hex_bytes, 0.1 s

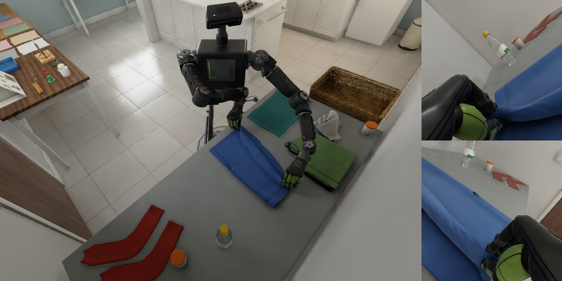R 99 983 878, 6 94 -34, -58 -25 -77, 0, tips 17 33 123, 21 48 125, 4 44 124, -12 47 121, -27 49 110. L 312 986 494, -30 81 -50, 57 57 59, 1, tips 16 -33 124, 22 -49 125, 4 -48 126, -12 -47 122, -27 -49 110. Base. Camera 1822, -5 78 63, 100 6 0

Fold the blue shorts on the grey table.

7FF8037FB800800800FFF7F77DF82480382A8147F98228127F980F8077F381A8008027FF7F17F1803801FFF7FA8258268067D681B8007E08097FA7E68007F37E6800800800800
